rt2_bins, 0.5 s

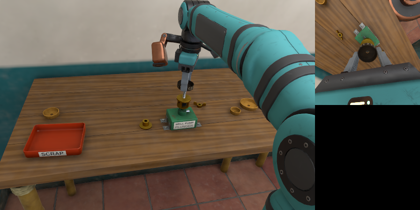R 601 -9 1015, 0 0 -100, -88 47 0, 52. Camera -75 237 1416, 80 -18 -57, -18 -98 5

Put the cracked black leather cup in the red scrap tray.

0 120 201 148 128 128 128 139
